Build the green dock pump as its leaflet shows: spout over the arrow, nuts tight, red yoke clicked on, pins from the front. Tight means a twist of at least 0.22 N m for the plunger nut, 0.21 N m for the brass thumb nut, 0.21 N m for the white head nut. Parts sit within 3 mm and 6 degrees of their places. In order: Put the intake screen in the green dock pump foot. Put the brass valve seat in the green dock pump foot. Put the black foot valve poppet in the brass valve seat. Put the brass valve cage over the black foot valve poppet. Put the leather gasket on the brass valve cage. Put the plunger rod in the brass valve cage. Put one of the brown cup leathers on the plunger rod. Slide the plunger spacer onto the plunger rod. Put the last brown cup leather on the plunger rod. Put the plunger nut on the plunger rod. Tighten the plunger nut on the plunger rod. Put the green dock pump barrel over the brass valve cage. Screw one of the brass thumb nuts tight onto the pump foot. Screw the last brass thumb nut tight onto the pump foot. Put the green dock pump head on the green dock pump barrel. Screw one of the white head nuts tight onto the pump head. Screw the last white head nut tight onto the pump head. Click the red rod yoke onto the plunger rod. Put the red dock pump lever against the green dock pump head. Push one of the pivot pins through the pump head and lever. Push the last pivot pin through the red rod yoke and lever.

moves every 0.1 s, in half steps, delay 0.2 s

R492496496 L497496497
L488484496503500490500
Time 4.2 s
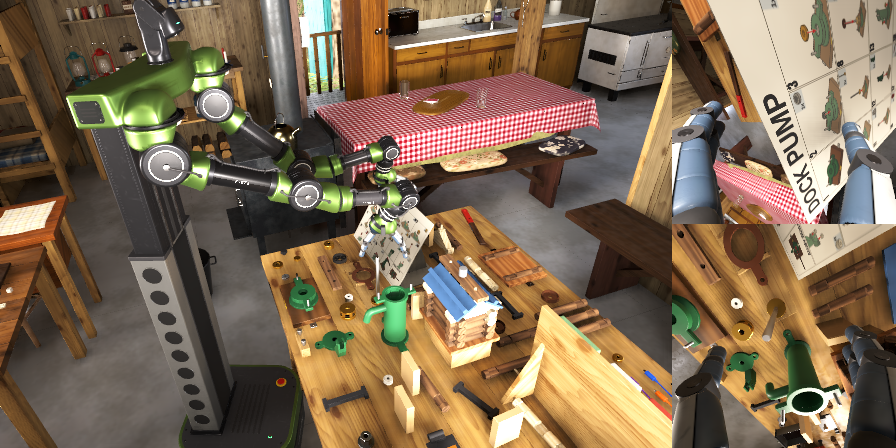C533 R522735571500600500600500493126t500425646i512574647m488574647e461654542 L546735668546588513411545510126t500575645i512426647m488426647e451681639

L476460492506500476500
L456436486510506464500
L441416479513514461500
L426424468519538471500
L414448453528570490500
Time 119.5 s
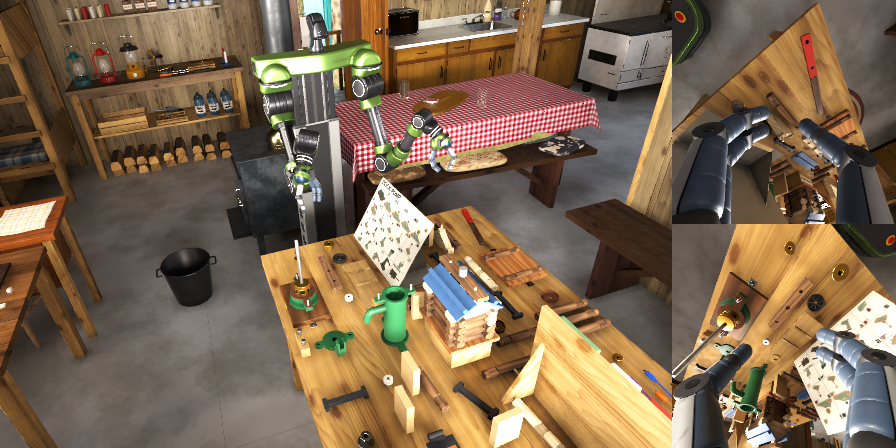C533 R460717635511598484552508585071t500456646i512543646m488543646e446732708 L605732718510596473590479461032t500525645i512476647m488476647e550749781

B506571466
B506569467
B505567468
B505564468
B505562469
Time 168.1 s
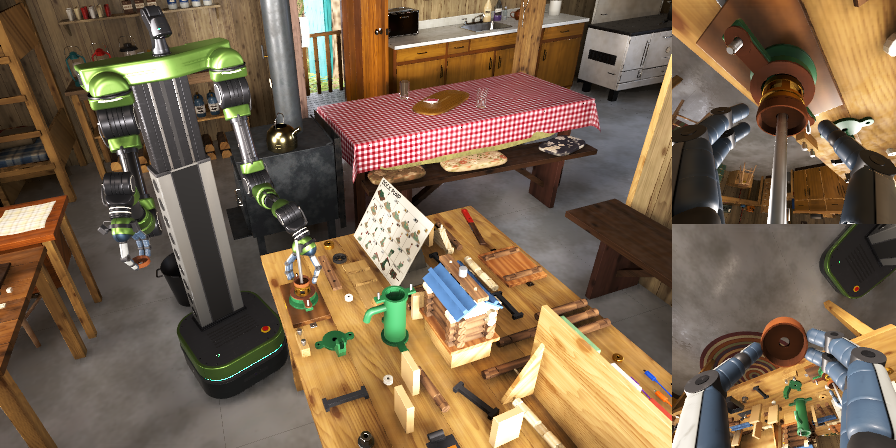C533 R332703537512599499509500600047t500468646i512533647m488530646e310714608 L449764581486593465592499462077t500548646i512454647m488454647e401718684

L507474519t500495500i500504500m500504500
L516450537
L524424557t500495500i500504500
L530414574i500501500
L539424599499494503500t500491499i500507499m500507499
L546444624499486503500t500498500i500502500m500502500
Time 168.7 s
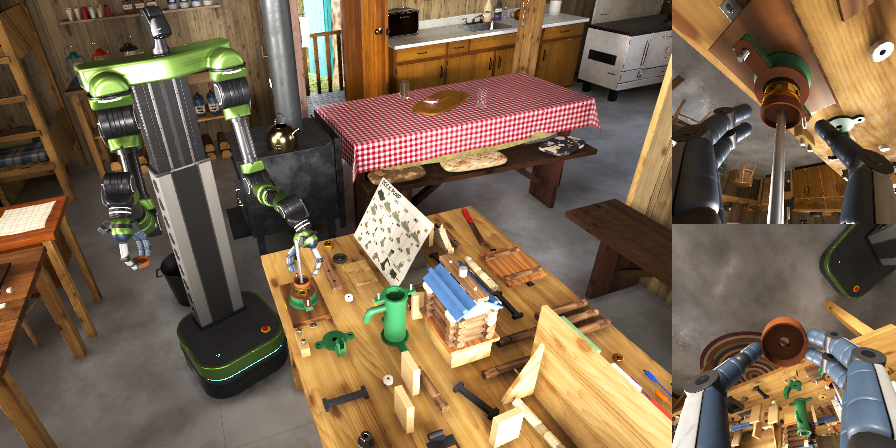C533 R332703537512599499509500600047t500468646i512533647m488530646e310714608 L451757586486593465593499462069t500543646i512457647m488457647e401719686

L547472645500476504500t500501500m500501500
L546494658502470506500
L540510664505464507500i500499500
L533520669507462506500
L527526669508458505500
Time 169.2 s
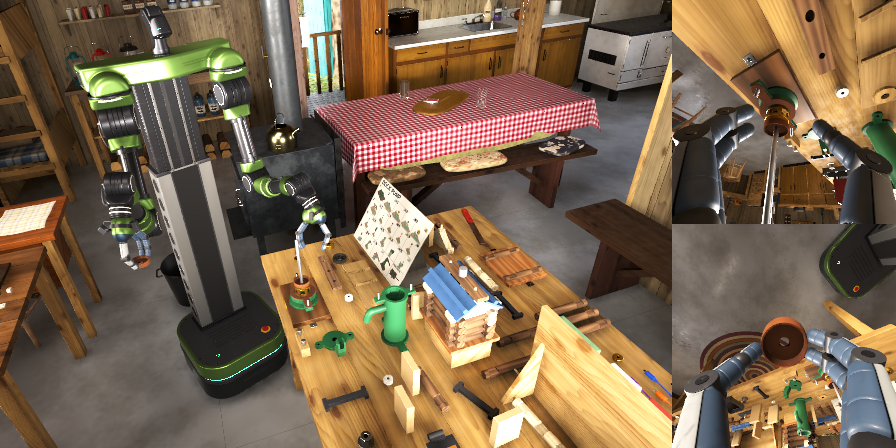C533 R332703537512599499509500600047t500468646i512533647m488530646e310714608 L460749611489592463596501474065t500541645i512460647m488459647e398722698

L522532669508458505500
L520540668508456504500
L519548666507458502500
L517558660504458500500
L516566652503460497500
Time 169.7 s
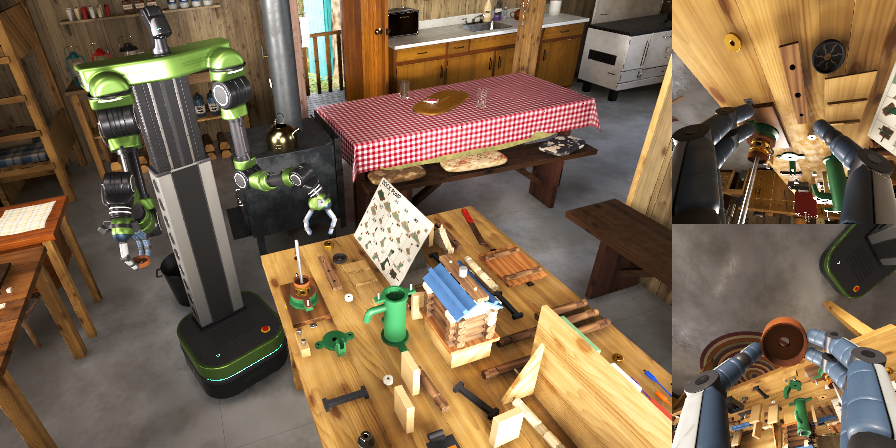C533 R332703537512599499509500600047t500468646i512533647m488530646e310714608 L465755643495593464600506501066t500542645i512459647m488459647e386724713

L512572636500466494500
L510572618499472492500
L508566595498478490500
L505556575498482490500
L503538548
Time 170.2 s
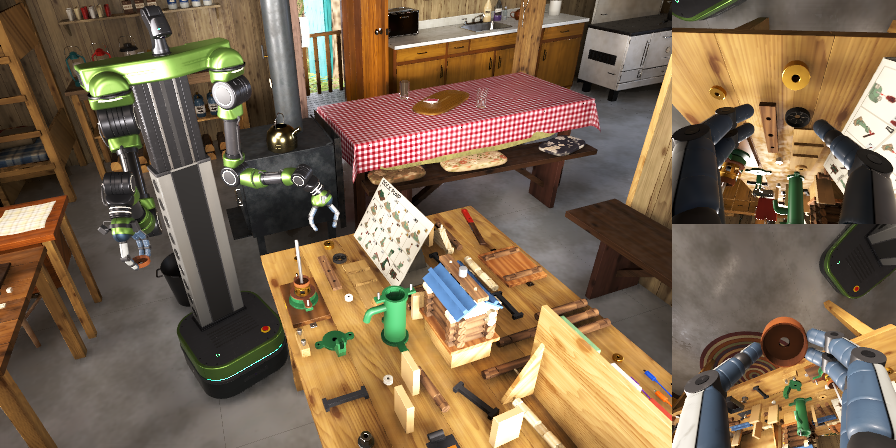C533 R332703537512599499509500600047t500468646i512533647m488530646e310714608 L469767670506593464597504524066t500542645i512459647m488459647e371723720

L500520528
L500508513499496498500
hold
L499500503
hold
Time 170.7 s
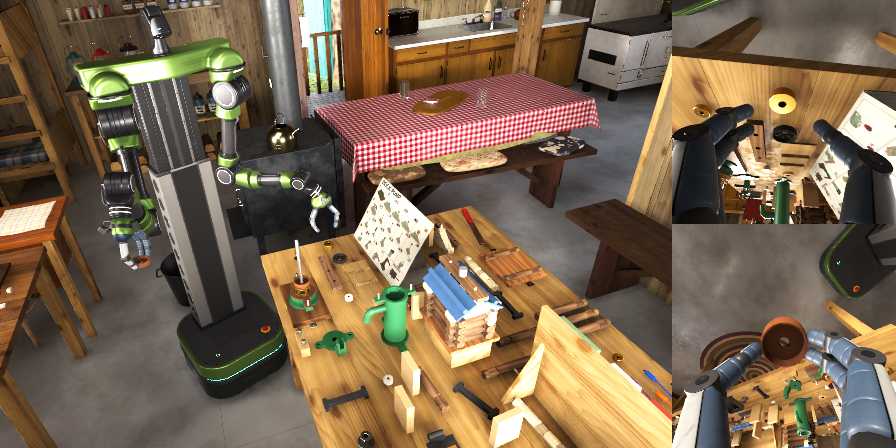C533 R333703537512599499509500600047t500468646i512533647m488530646e310714608 L469773677511593464595500531066t500542645i512459647m488459647e365722721

hold
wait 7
L503522490
L505546479
L506564470500502500500
L507568467
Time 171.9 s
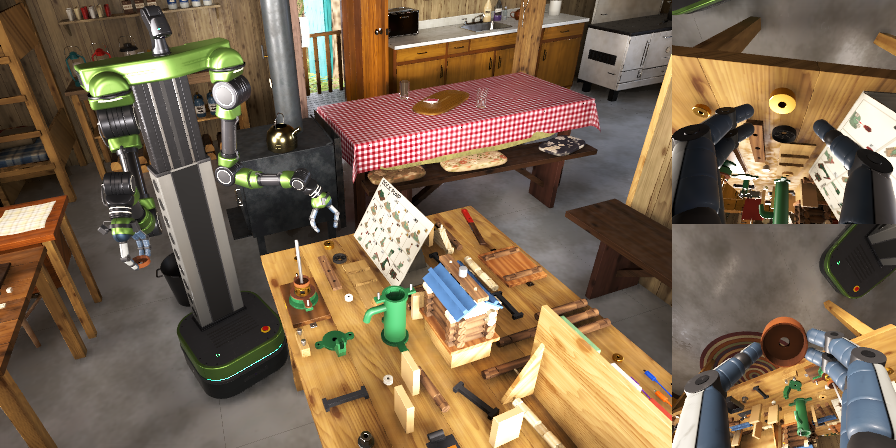C533 R332703537512599499509500600047t500468646i512533647m488530646e310714608 L469774677512593464595500531066t500542645i512459647m488459647e365722721

L507562472
L504554477
L504544483
L504536488
L502524493
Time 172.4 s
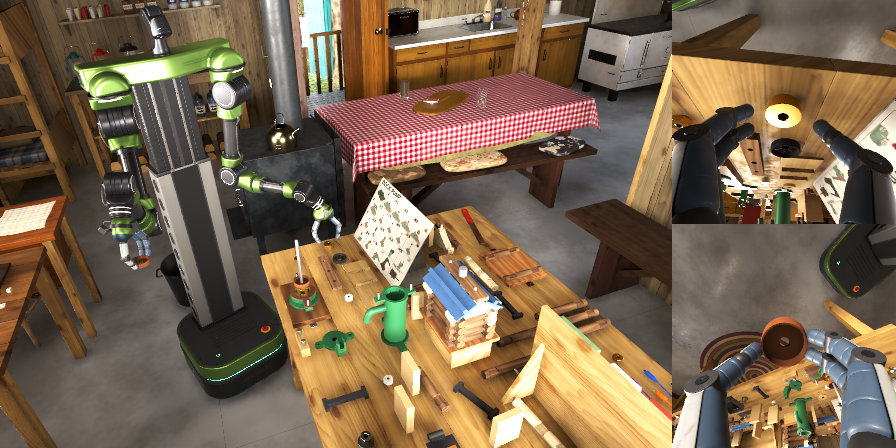C533 R333703537512599499509500600047t500468646i512533647m488530646e310714608 L471786672511593464595500530066t500542645i512459647m488459647e369723721

hold
hold
hold
hold
Lt500495500i500505501m500505500
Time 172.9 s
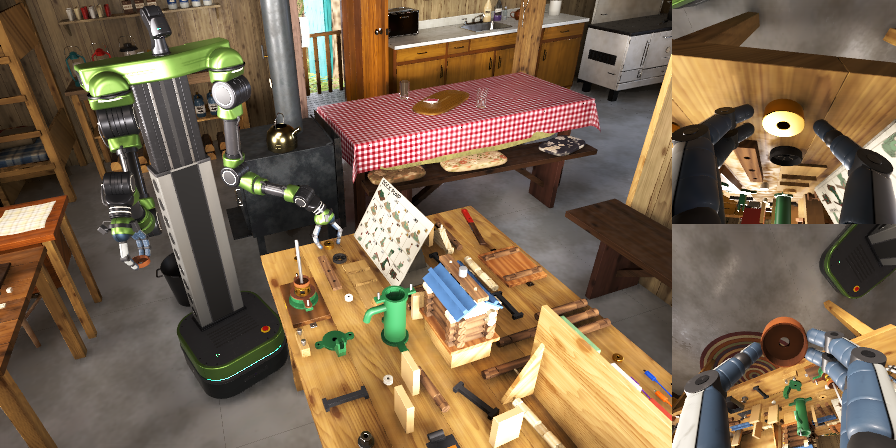C533 R332703537512599499509500600047t500468646i512533647m488530646e310714608 L471790670511593464595501530066t500542645i512459646m488459647e371723720

hold
Lt500495500m500505500
Lt500495500m500505500
Lt500495500i500505500m500505500
Lt500495500i500500501m500505500
Lt500495500m500505500
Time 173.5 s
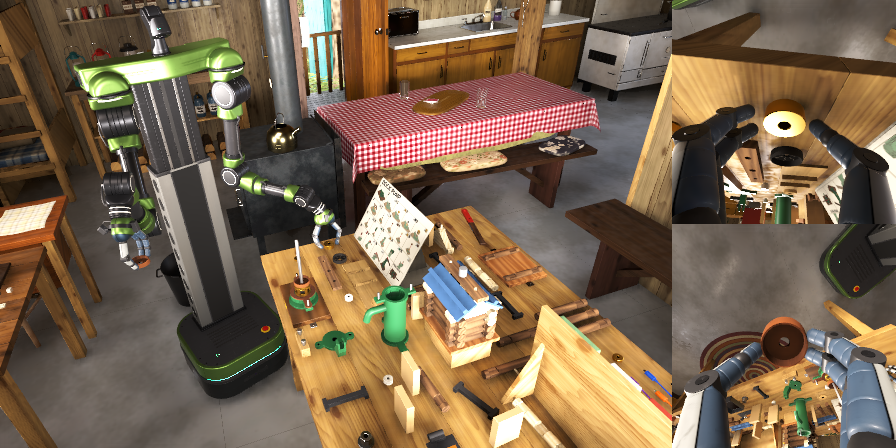C533 R332703537512599499509500600047t500468646i512533647m488530646e310714608 L471790670510593464595501530057t500536645i512461646m488465647e372723720

Lt500495500m500506500
Lt500495500m500506500
Lt500495500m500506500
Lt500501500m500506500
Lt500496499i500504500m500503499
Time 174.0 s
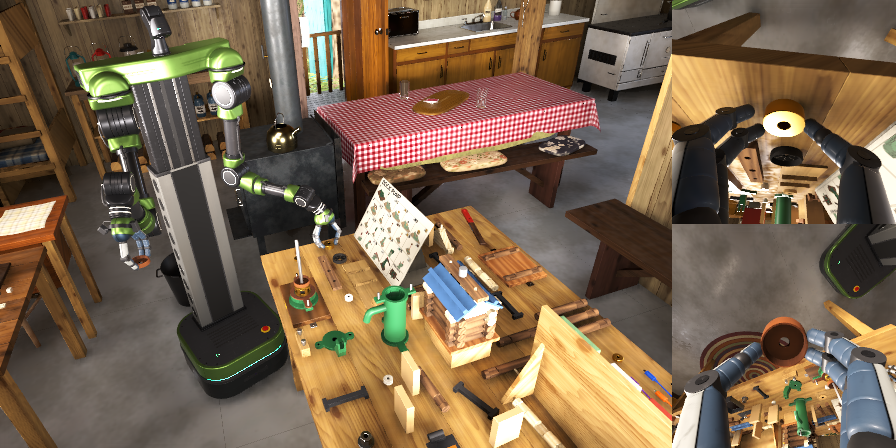C533 R332703537512599499509500600047t500468646i512533647m488530646e310714608 L471790670510593464595501530046t500529646i512460646m488472647e372723720

Lt500489496i500509499m500508497
Lt500482494i500515499m500512496
Lt500482494i500516498m500514496
Li500515499m500516496
Lt500487497m500518495
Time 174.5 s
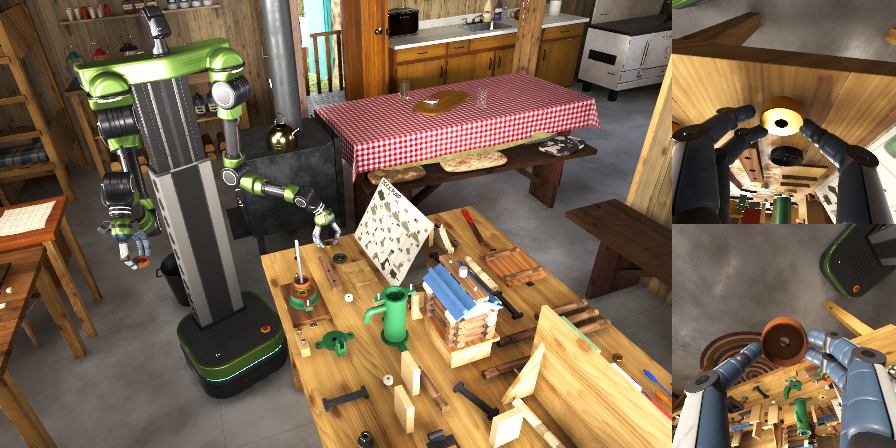C533 R332703537512599499509500600047t500468646i512533647m488530646e310714608 L471790669510593464595501530037t500523644i512463646m488475646e372723720

Li500512499
Lt500487496
Li500512498m500518494
hold
L501494502
L501474502501500497500
L499446496501502497500
L494414485504506499500
L483392459507514502500t500489497i500509499m500516496
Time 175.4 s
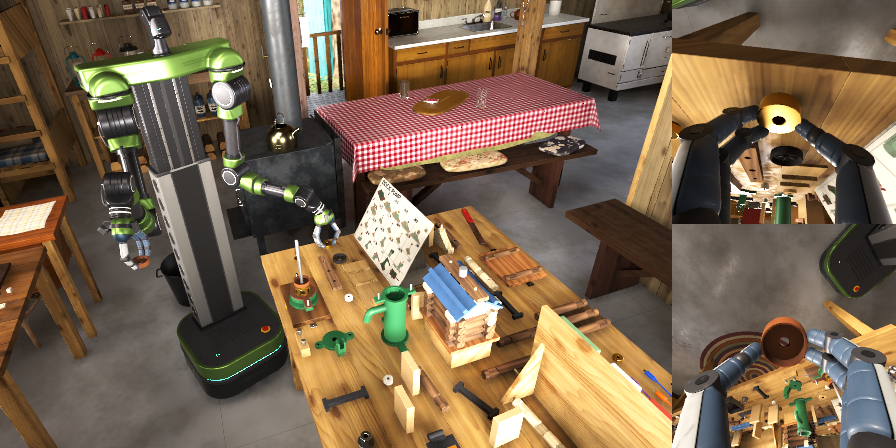C533 R332703537512599499509500600047t500468646i512533647m488530646e310714608 L471790669511593464595501530032t500521644i512467646m488476646e371723720

L470380426510524505500t500487496i500510499m500517495
L460376398512532508500t500486495i500511498
L453376379512536508500
L448378372510536509500i500510498
L444378367508536510500
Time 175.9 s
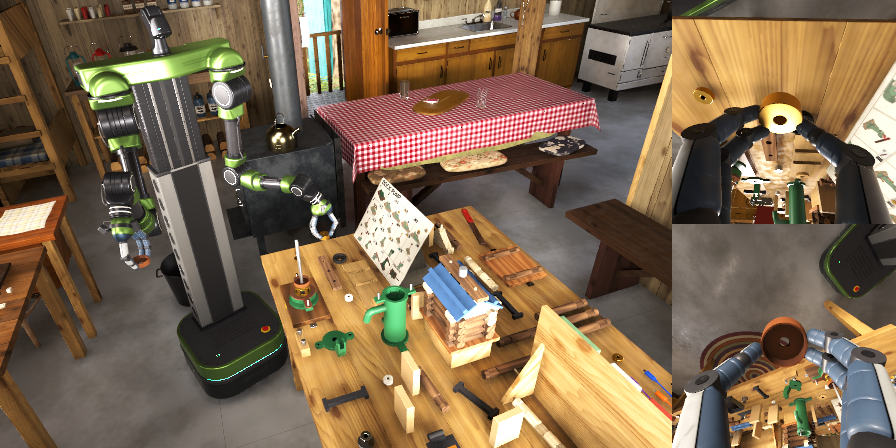C533 R332703537512599499509500600047t500468646i512533647m488530646e310714608 L467769658505595469598500519032t500522644i512468646m488477647e377724720

L442380366505534509500
L441382364505534509500
L438386363503532507500
L438388361500532506500
L435392360498530505500
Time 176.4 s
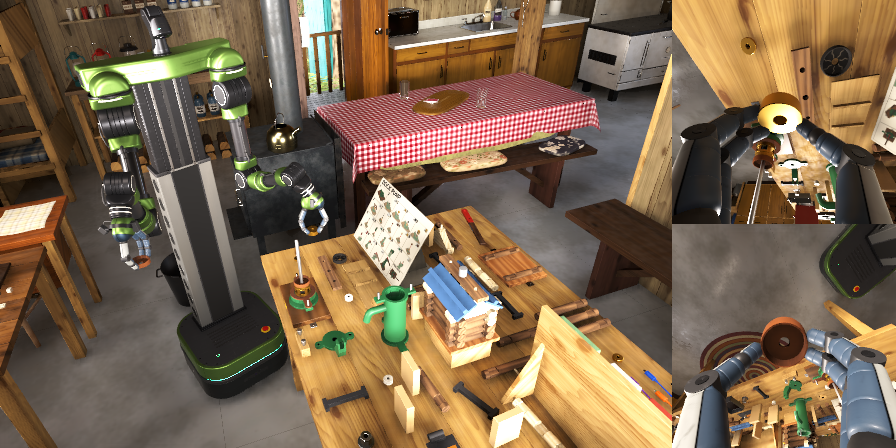C533 R333703537512599499509500600047t500468646i512533647m488530646e310714608 L458748635495596474600504498032t500522644i512468646m488477647e388724710

L433396361495530504500
L432398359494530502500
L431402359492530501500
L430406358491528499500
L428410358489528498500
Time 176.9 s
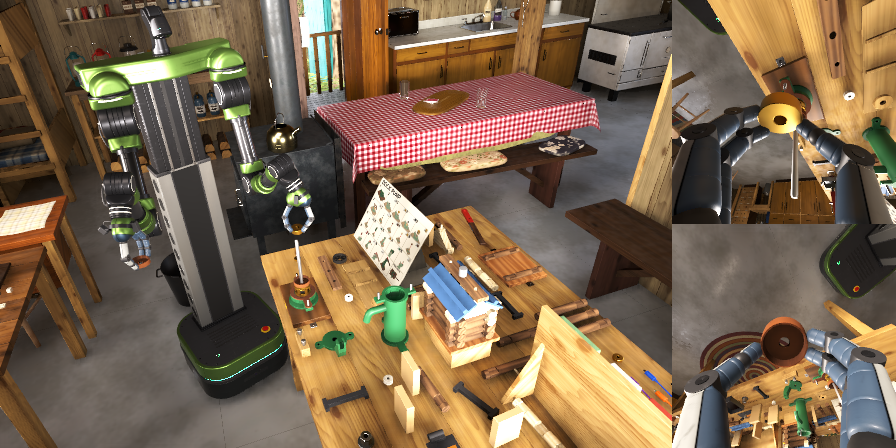C533 R333703537512599499509500600047t500468646i512533647m488530646e310714608 L446728608487596475597507478032t500522644i512468646m488477647e399720689

L432418363488526496500
L436428374486524497500
L442442391488522496500
L452454411488518496500
L464466437490514497500
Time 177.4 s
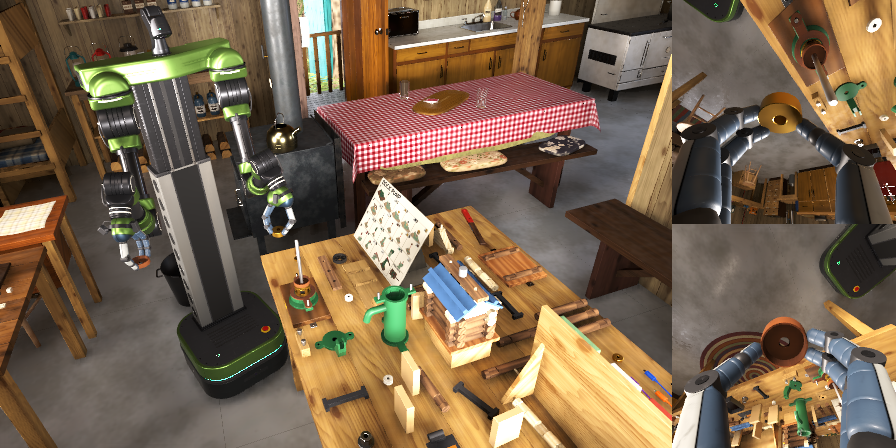C533 R332703537512599499509500600047t500468646i512533647m488530646e310714608 L433712580484595472592503460032t500522644i512468646m488477647e402711668

L478478463
L490488485
hold
hold
hold
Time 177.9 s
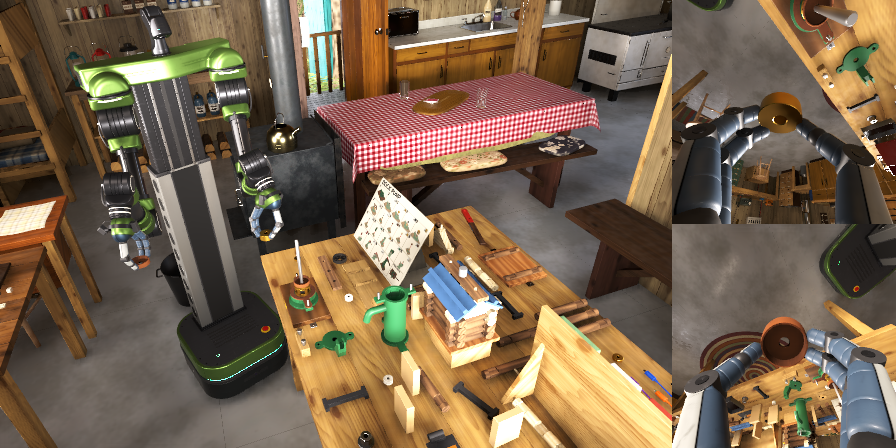C533 R332703537512599499509500600047t500468646i512533647m488530646e310714608 L426706567483593468588500452032t500522644i512468646m488477647e401706660

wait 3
L500498506
hold
hold
L501496504
hold
hold
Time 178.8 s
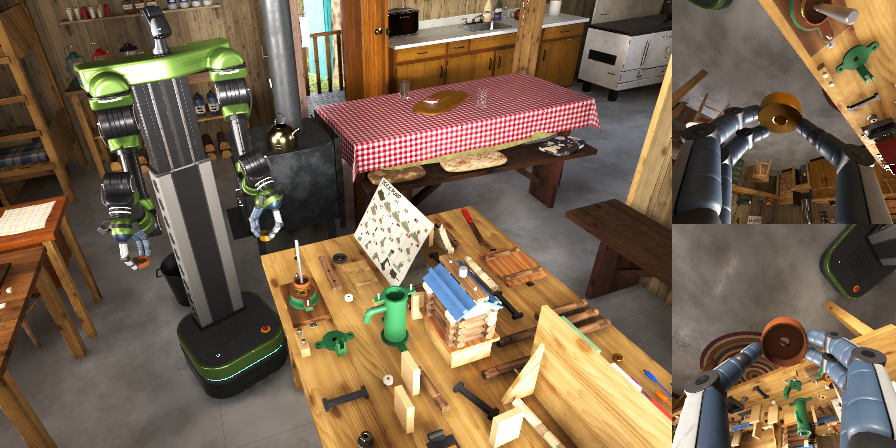C533 R332703537512599499509500600047t500468646i512533647m488530646e310714608 L426706567483593468588499452032t500522644i512468646m488477647e401706660

B500499501
B500496504
B501491508
Lt500486496i500511497m500517494 B502486513
B502482517
B502477522
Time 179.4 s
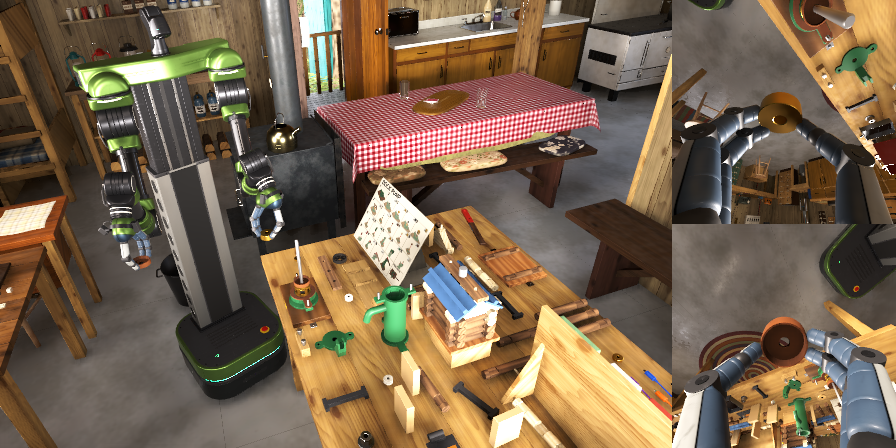C533 R334703536512599499508500600047t500468646i512533647m488530646e310714606 L427706568483593467589499454032t500522644i512468646m488477647e400706660

B503473526
B504468530
B504464534
B505460538
B506457541
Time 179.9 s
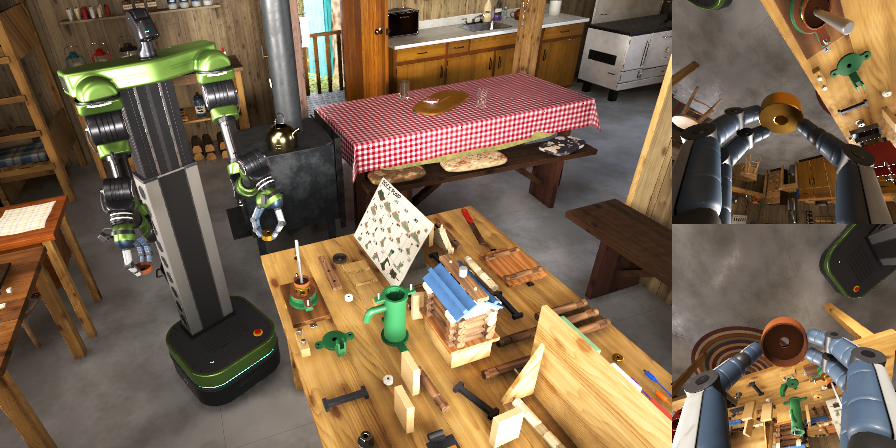C533 R339703526512599500498500600047t500468646i512533647m488530646e308714593 L428706567487593466593499463032t500523645i512469646m488478646e392706656

B506453545
B506449549
B507446552
B508443554
B509441557
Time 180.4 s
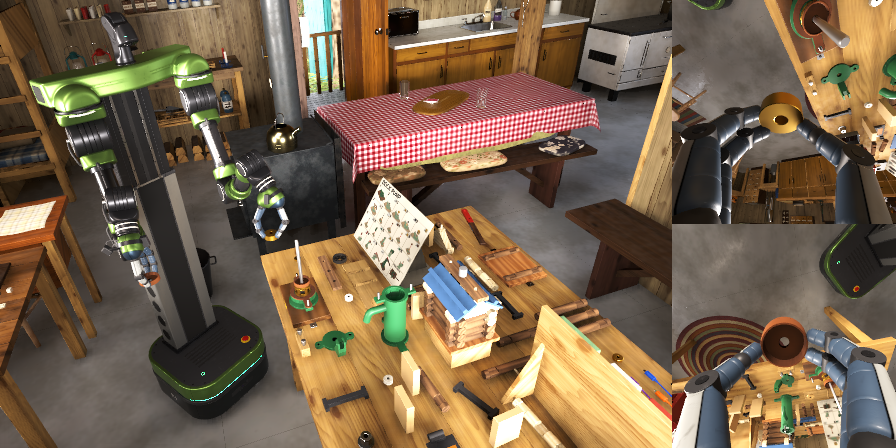C533 R348703514512599502483500599047t500468646i512533647m488530646e308714578 L430706567492593464597499477032t500523645i512469646m488478646e383706651

B509438559
B509436562
B510434564
B510432565
B510431566
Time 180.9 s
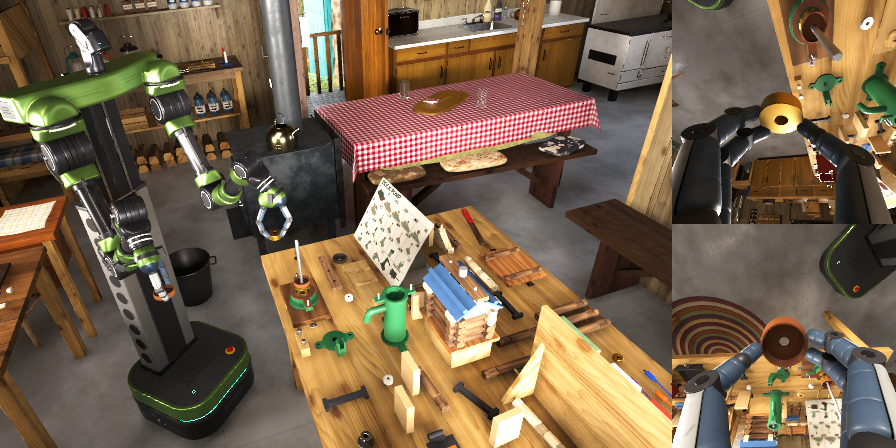C533 R365703498511599505462500593047t500468646i512533647m488530646e312714553 L434706568500593464600499498032t500523645i512469646m488478646e370706640

B510430568
B511429568
B511428568
B511428569
B511428569
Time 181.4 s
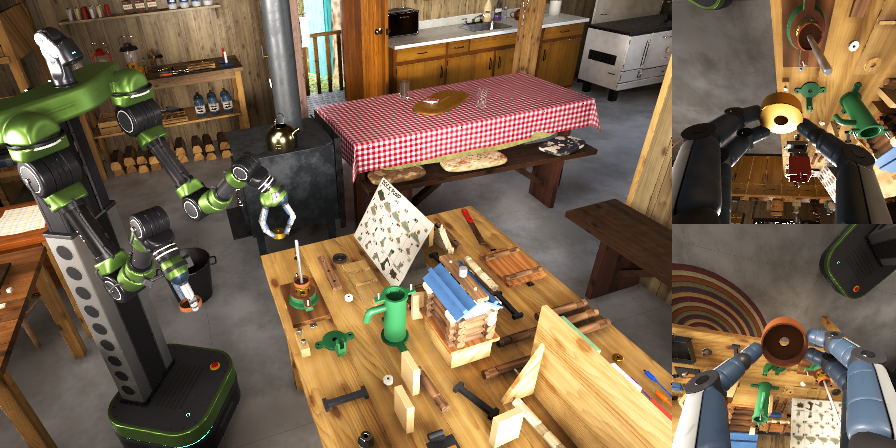C533 R387703485509599507441500581047t500468646i512533647m488530646e323714525 L437706569509593465597499522032t500523645i512469646m488478646e358706624

B511429568
B511430567
B511431567
B510432565
B510434564
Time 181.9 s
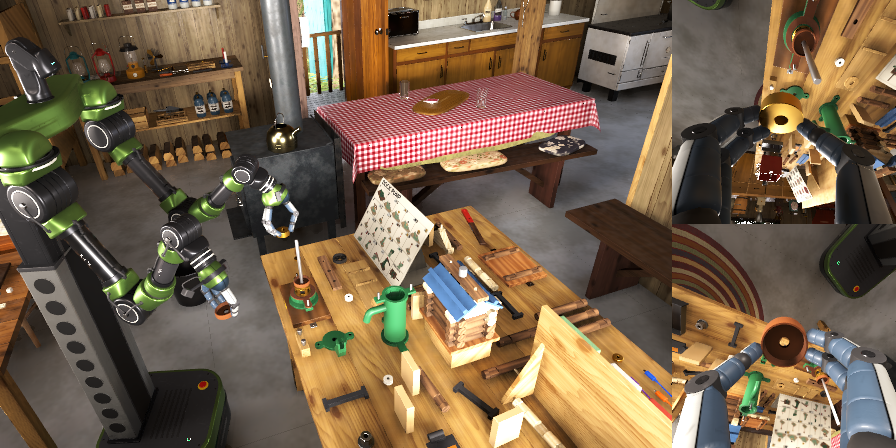C533 R413703477507599509423500564047t500468646i512533647m488530646e340714501 L441706571517593468589499546032t500523645i512469646m488478646e351706605

B509436562
B509438559
B508441556
B508444554
B507447552
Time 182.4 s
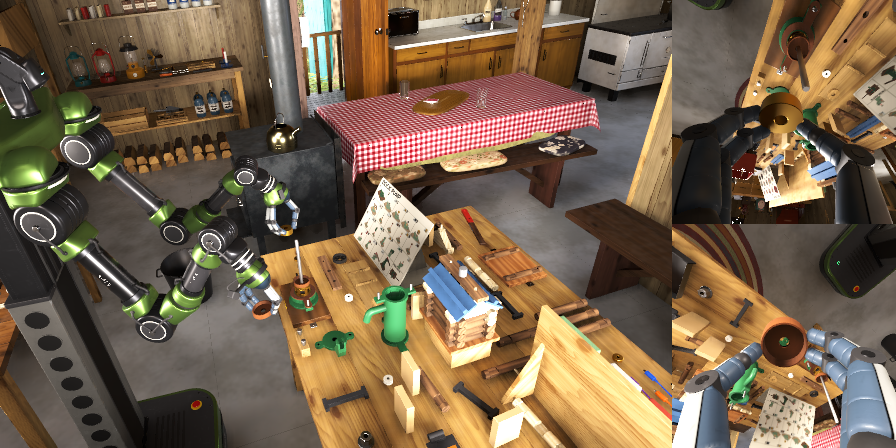C533 R437703476505599511411500545047t500468646i512533647m488530646e361714483 L443706574524593472577499564032t500523645i512469646m488478646e348706587

B507450549
B506453545
B506456541
B505460537
B504465534
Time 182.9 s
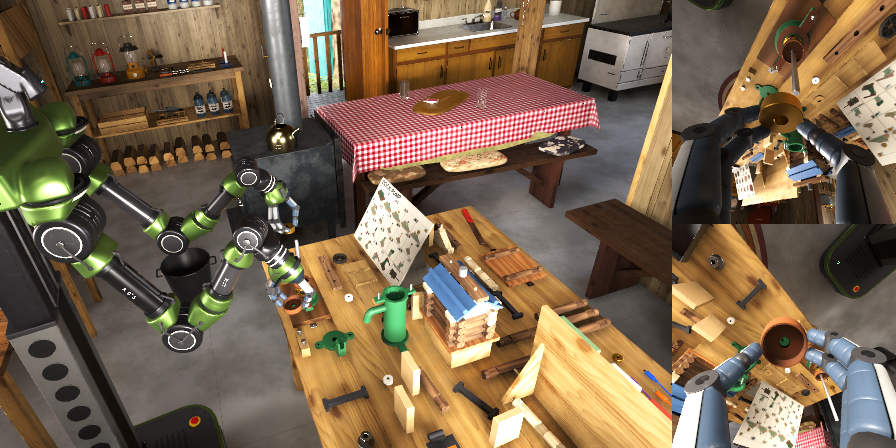C533 R456703480503599511404500529047t500468646i512533647m488530646e381714473 L445706577528593477564499577032t500523645i512469646m488478646e348706572

B503469530
B503474526
B503478521
B502483517
B501487512
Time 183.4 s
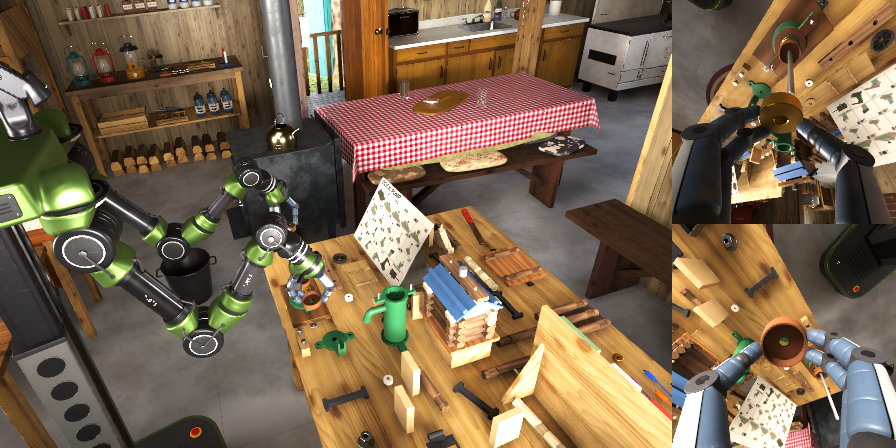C533 R468703484502599512401500517047t500468646i512533647m488530646e396714467 L445706579531593481554499584032t500523645i512469646m488478646e351706562

B500491508
hold
hold
hold
hold
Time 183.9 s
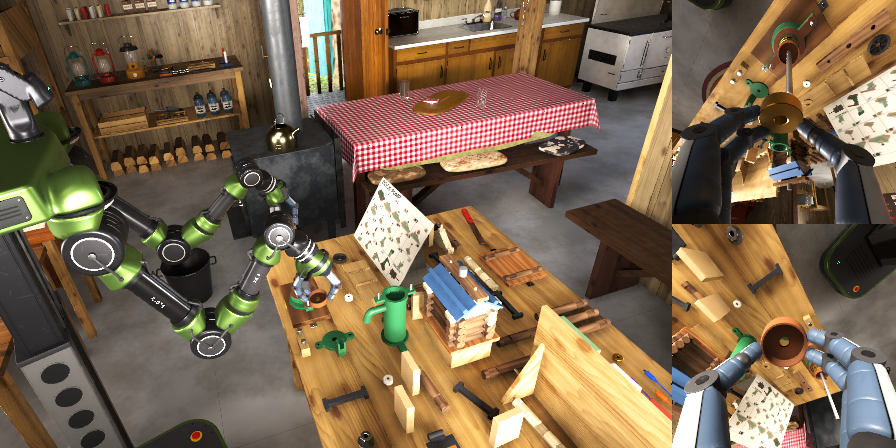C533 R471703484501599512401500515047t500468646i512533647m488530646e399714466 L446706579531593482552499585032t500523645i512469646m488478646e351706559

hold
hold
hold
hold
hold
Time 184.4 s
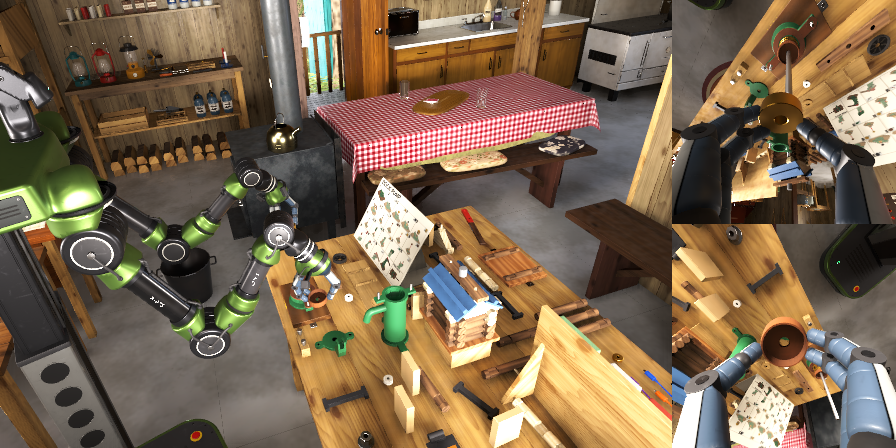C533 R471703485502599512401500515047t500468646i512533647m488530646e399714466 L446706580531593481552499585032t500523645i512469646m488478646e351706559

hold
L501492504497502499500
L506486504
hold
hold
L498494501
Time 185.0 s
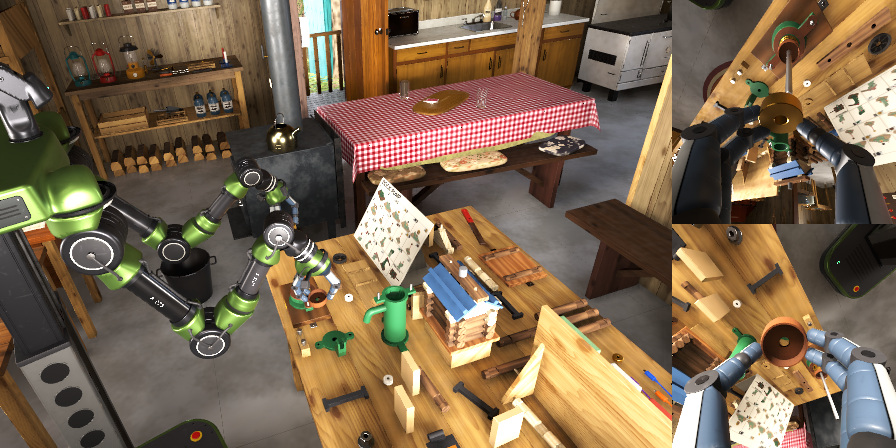C533 R470703485502599512401500515047t500468646i512533647m488530646e399714466 L446705580531593481553500585032t500523645i512469646m488478646e352706560

hold
hold
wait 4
L509522501
L519546499503502501500
L521564499
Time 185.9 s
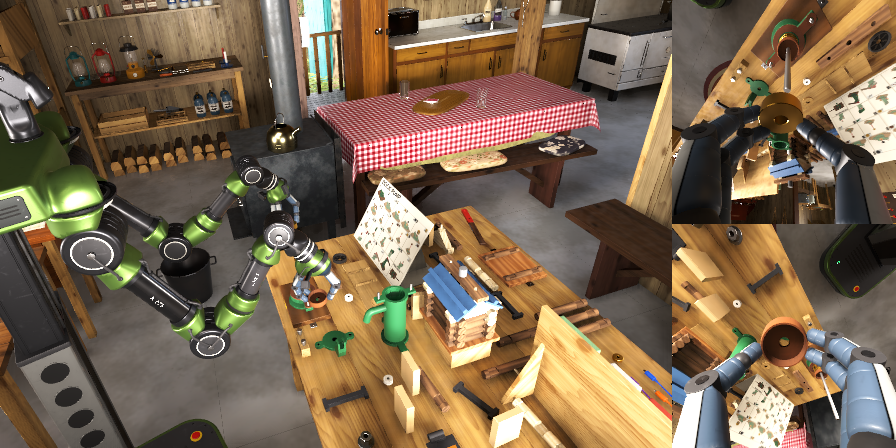C533 R471703485502599512401500515047t500468646i512533647m488530646e399714466 L447705580532593480553500585032t500523645i512469646m488478646e353705560

L515564499
L504554500
L500542500
L498530501
L496528500
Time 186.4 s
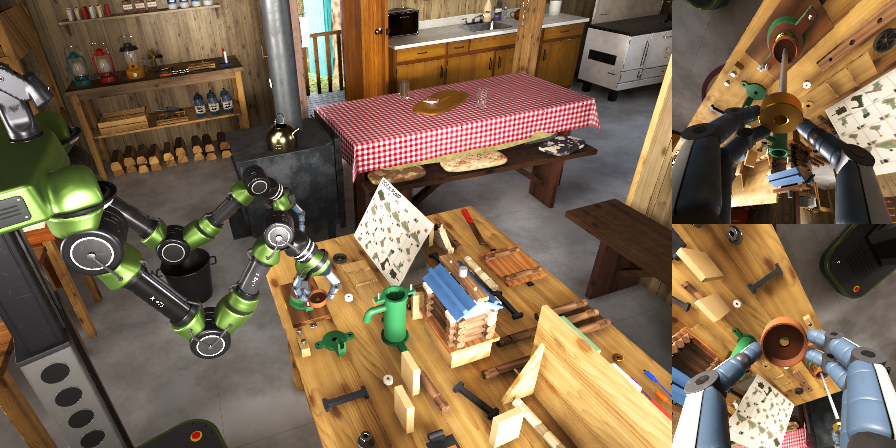C533 R471703485502599512401500515047t500468646i512533647m488530646e399714466 L450716580530593481554500584032t500523645i512469646m488478646e350707559

L496536500
L496548500
L498564501t500485495i500509498m500515495
L498576501
L496588501
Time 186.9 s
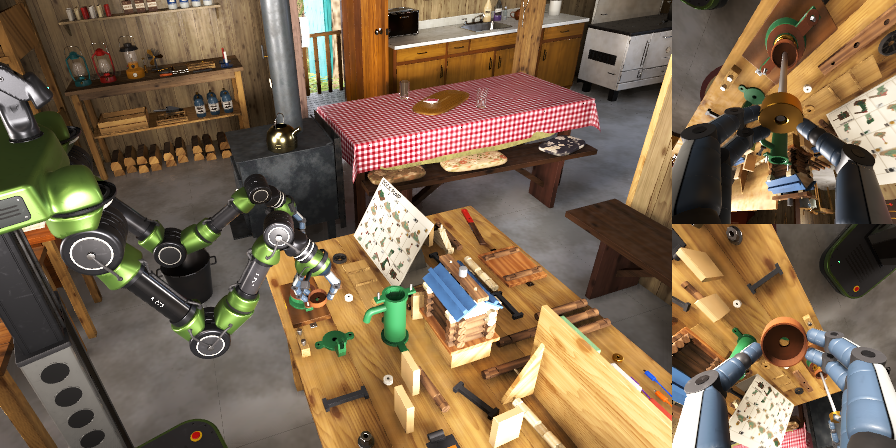C533 R471703485502599512401500515047t500468646i512533647m488530646e399714466 L450722580531593481554500584032t500523645i512469646m488478646e348709558

L496594500
L494604500
L494612500
L493608498
L493598498
